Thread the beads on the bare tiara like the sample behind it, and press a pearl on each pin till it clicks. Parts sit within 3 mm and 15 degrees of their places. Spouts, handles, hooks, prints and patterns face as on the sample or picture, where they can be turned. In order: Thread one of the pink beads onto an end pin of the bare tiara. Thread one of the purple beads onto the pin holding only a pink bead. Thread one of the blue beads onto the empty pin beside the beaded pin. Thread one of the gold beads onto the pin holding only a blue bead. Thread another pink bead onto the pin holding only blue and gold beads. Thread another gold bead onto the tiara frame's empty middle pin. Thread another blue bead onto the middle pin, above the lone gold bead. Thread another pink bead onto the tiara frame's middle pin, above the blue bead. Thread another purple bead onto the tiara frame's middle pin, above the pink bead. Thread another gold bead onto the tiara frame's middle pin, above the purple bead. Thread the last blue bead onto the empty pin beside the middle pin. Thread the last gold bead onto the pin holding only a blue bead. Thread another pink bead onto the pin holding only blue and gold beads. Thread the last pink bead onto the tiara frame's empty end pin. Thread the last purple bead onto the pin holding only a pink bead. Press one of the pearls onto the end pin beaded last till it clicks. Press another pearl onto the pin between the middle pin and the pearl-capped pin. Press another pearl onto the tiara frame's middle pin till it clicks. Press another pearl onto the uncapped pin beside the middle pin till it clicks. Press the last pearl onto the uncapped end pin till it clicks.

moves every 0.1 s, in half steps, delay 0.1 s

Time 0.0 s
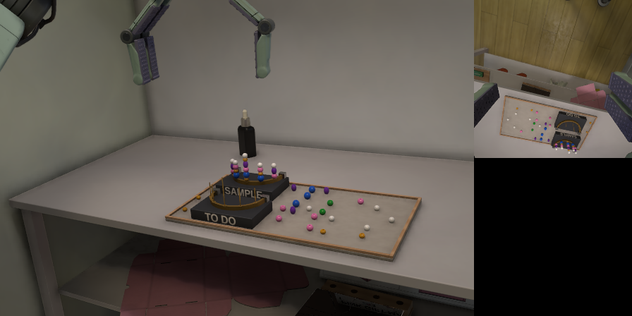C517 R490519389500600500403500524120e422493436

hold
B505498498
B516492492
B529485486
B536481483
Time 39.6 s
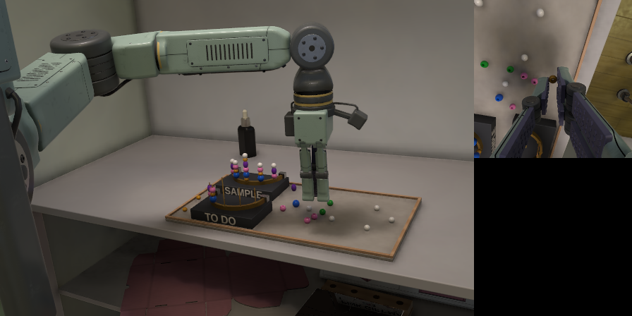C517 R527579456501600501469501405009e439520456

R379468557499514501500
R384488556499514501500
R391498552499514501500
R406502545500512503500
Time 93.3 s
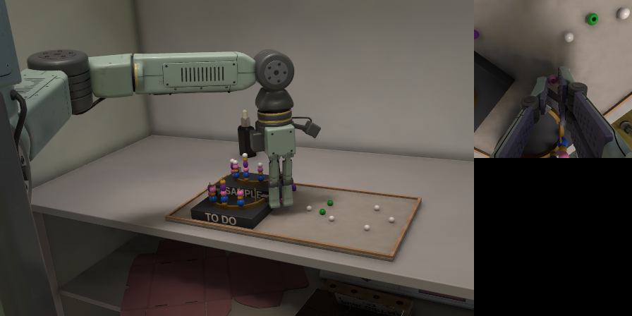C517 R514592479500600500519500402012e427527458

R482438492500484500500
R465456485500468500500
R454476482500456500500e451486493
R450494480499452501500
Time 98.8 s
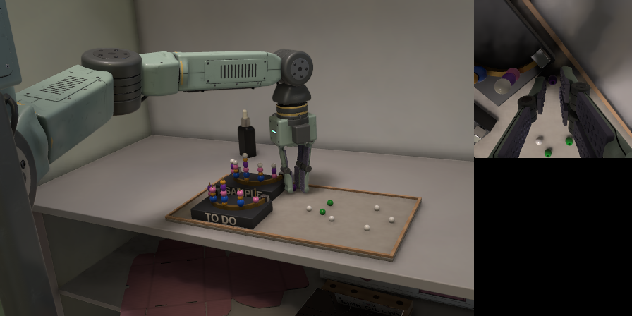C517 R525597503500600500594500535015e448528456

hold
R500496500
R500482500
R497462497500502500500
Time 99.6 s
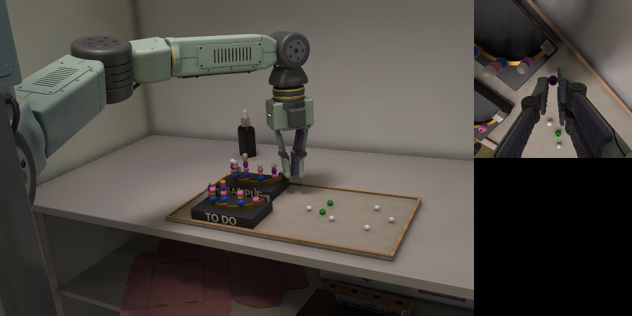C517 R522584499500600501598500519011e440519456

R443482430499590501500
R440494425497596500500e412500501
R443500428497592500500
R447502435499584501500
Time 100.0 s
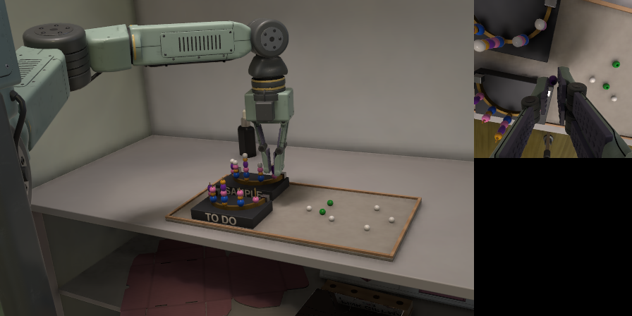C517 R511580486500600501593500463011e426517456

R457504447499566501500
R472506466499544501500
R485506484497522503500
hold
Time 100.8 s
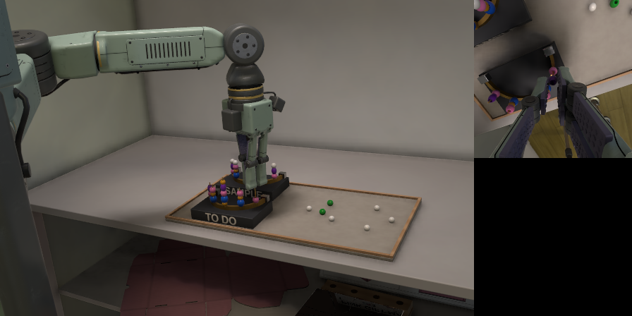C517 R502580474500600500562500422011e414518455

R500504500
R500508497
R499510499
R500510500
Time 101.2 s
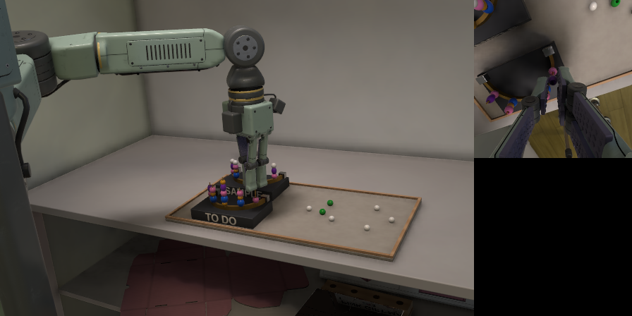C517 R502582474500600500562500422011e414518455

R500508500
hold
hold
hold
R500512500
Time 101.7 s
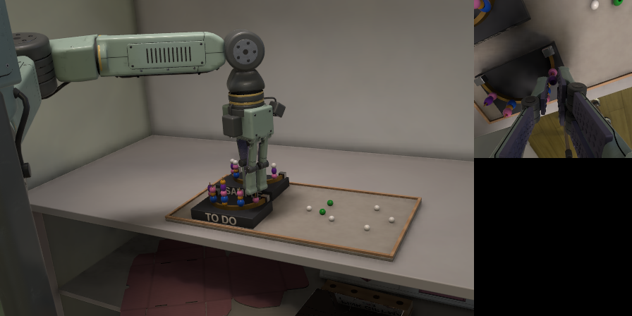C517 R502583474500600500562500422011e414519455

R500522500
R500520500
R500510500500500500506
R500504500
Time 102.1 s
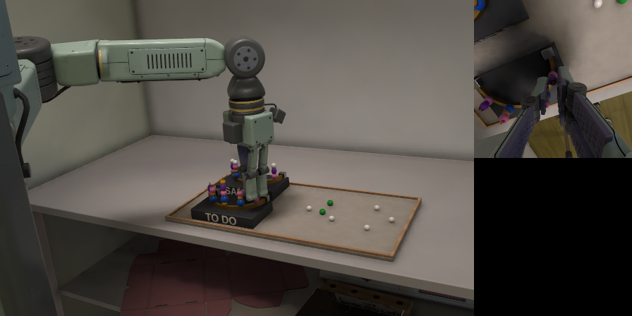C517 R502586474500600500562500422011e414520455

hold
hold
R500498500
R500486500
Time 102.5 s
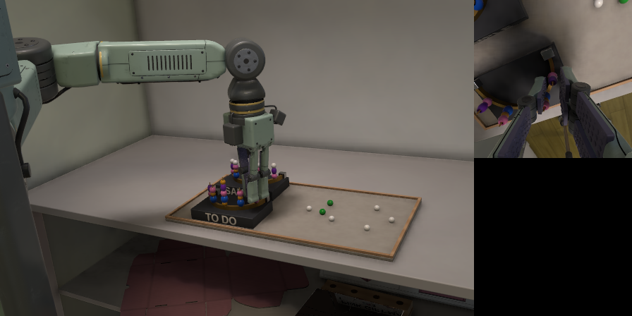C517 R502586474500600500562500422017e414521455

R500472500
R501466501
R507472499
R527486492500502500500
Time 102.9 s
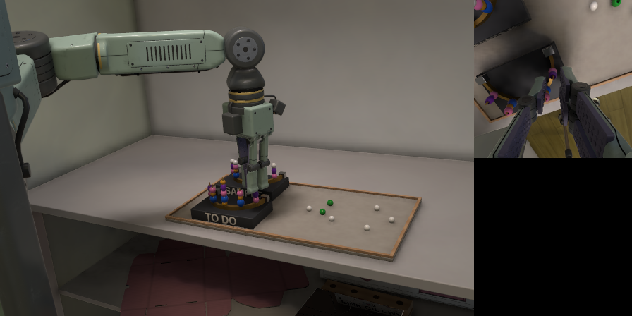C517 R502581474500600500562500422017e414518455

R552496483
R582504475500504500500
R599512470500506500500
R605532467500506500500
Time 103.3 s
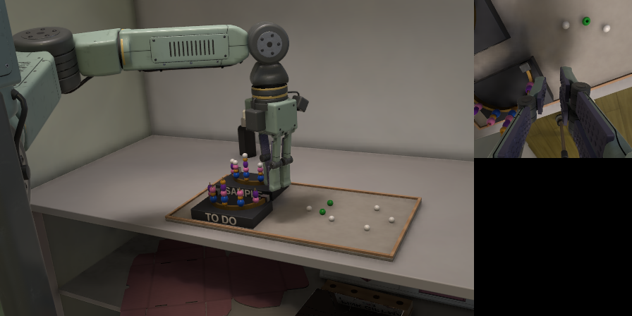C517 R515581470500600500560500420017e423518456

R598550468501504499500
R578554476501504499500
R553544484
R526526493
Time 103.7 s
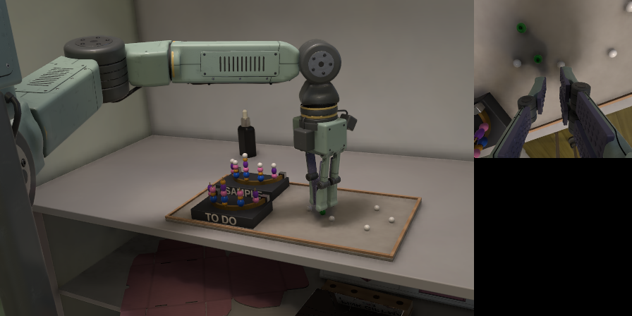C517 R535591464499600500558500418017e446524456

R509508498
hold
hold
R500502500
R500504500
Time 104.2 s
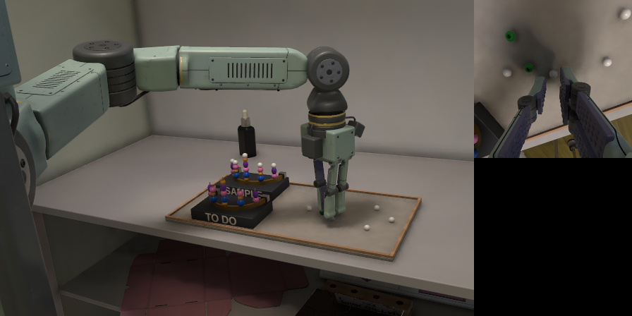C517 R536592464500600500558500418017e446524456

R500510500
R500514500
R500518500
R500520500
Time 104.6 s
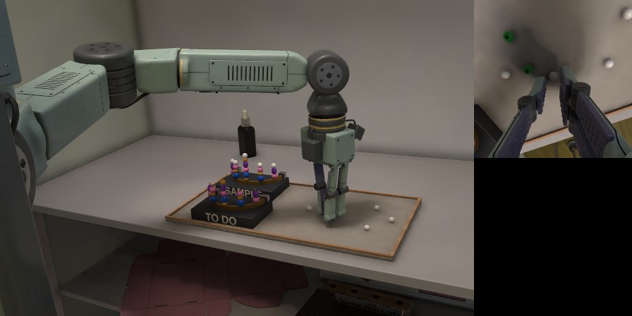C517 R536594464500600500558500418017e446526456

R500516500
R500508500
hold
hold
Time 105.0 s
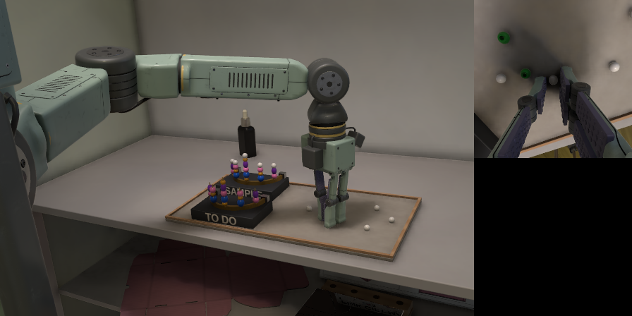C517 R536597464500600500558500418017e446527456

R500500500500500500492
hold
hold
hold
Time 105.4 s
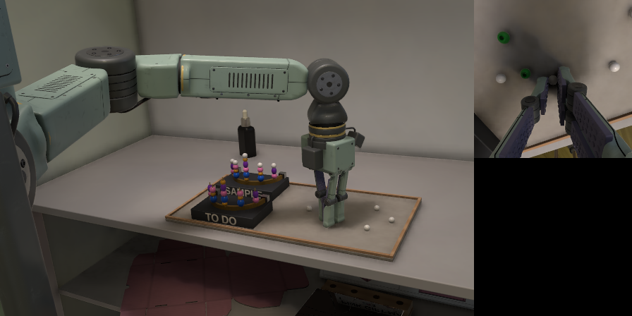C517 R536597464500600500558500418011e446527456

R500498500
R500486500
R496470501
R478452506
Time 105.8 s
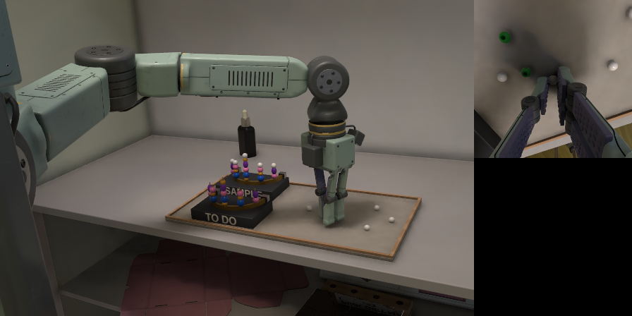C517 R536595464500600500558500418011e446526456

R460440512
R437440519
R418446525
R408466529e415490501
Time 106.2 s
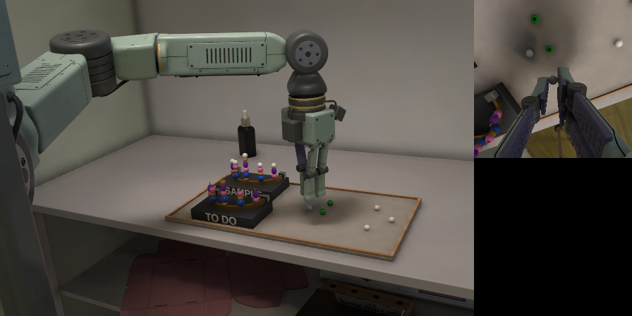C517 R523582468500600501558500418011e433518456

R411486529e415500498
R416498527
R428500522
R452504516
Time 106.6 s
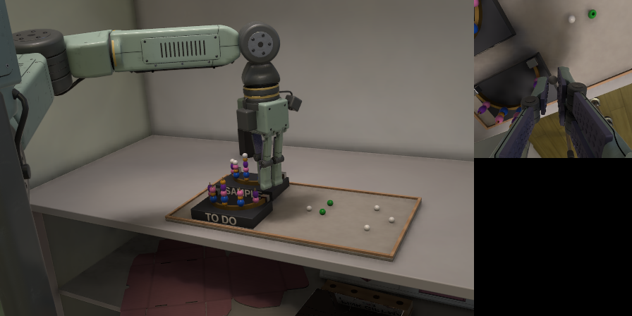C517 R507580473501600501558500418011e420518456

R475508509
R491510502
R496508501
R500510500
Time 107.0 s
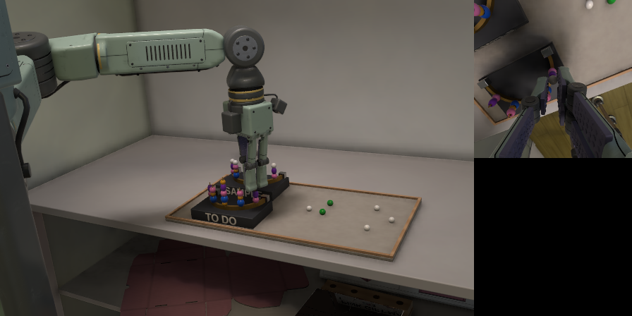C517 R502582474500600500558500418011e414519455

R501512499
hold
hold
hold
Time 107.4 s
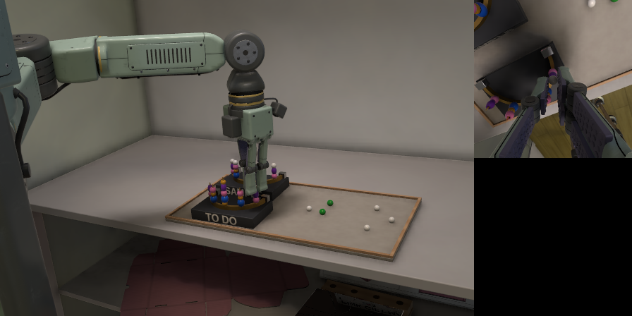C517 R502583474500600500558500418011e414519455

hold
R500502500500500500495
R500504500
R500506500
R500510500
R500514500
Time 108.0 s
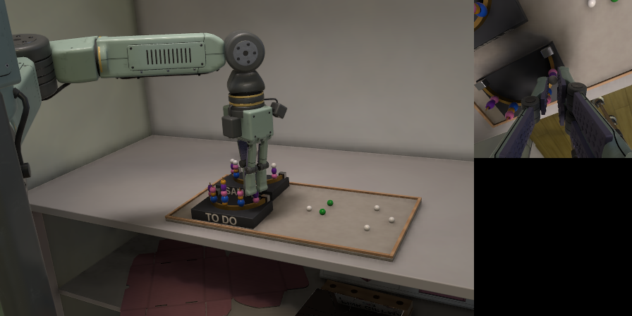C517 R502583474500600501558500418010e414519455

R500518500
hold
hold
R500512500
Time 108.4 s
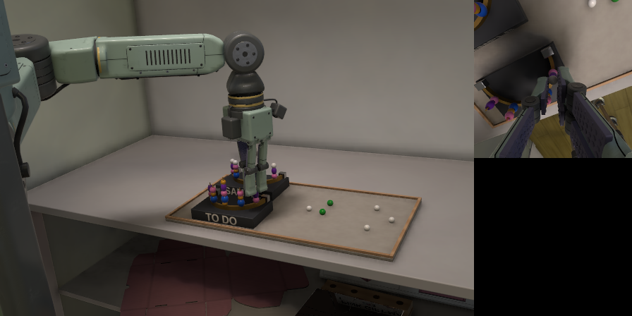C517 R502583474500600501558501418010e414520455

R500506500
R500502500
R500498500
hold
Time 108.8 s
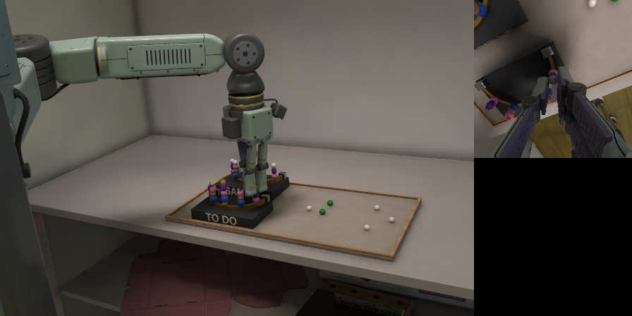C517 R502583474500600500558500418010e414519455

hold
R500500500
R500502500500500500510
R500502500500500500507
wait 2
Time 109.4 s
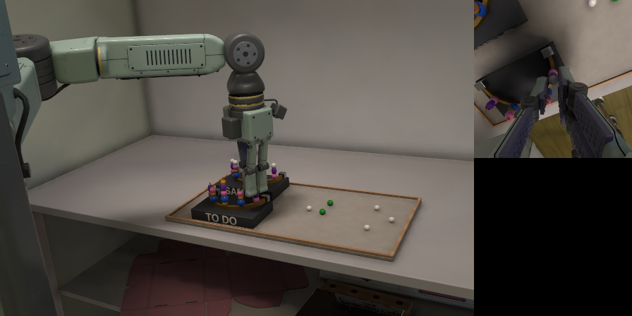C517 R502584474500600500558500418016e414520455

R500498500
R500488500
R500478500
R503476500500502500500
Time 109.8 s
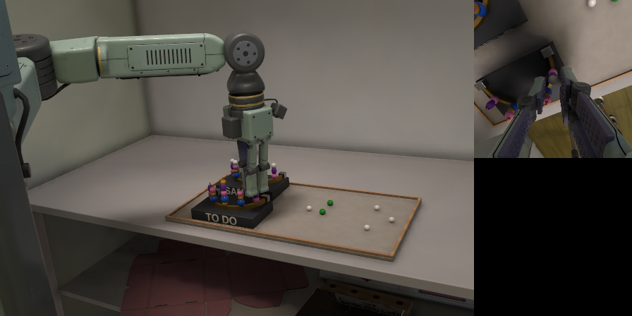C517 R502582474500600500558500418017e414518455

R507482502500508500500
R524490503500522500500
R544498507500538500500
R562510509500554500500
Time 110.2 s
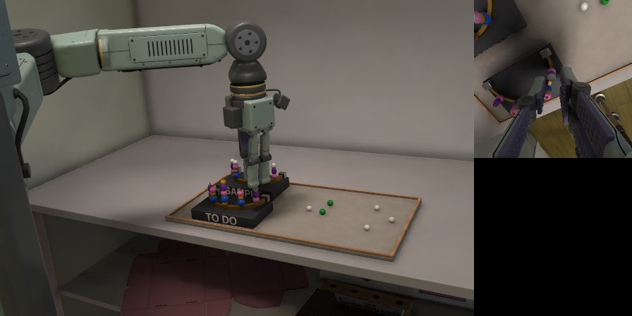C517 R504579475500600500551500414017e416518455

R573524510500564500500
R573542510500566500500
R569554511500562500500
R556554509500550500500
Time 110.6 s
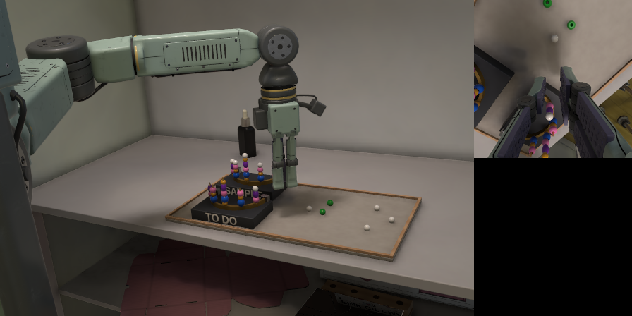C517 R518583476500600500511500401017e430522457

R539540505501534499500
R518520502501516499500
R506506500
R499500501501500499500
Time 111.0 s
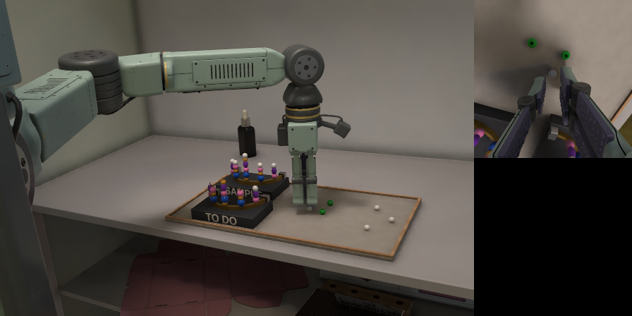C517 R527592478500600500483500401017e440528457

hold
R500500500
hold
R500502500
R499504501
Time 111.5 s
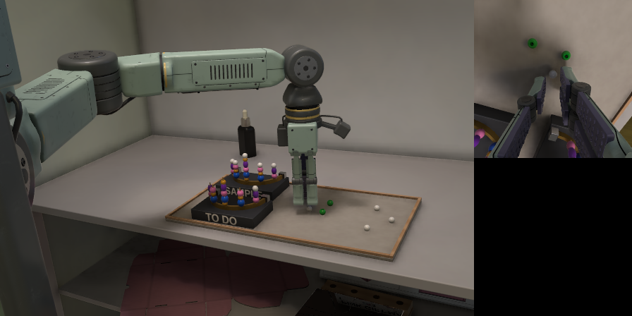C517 R527592478500600500483500401017e439528457

R499510501
R500514500
R500518500
R500520500
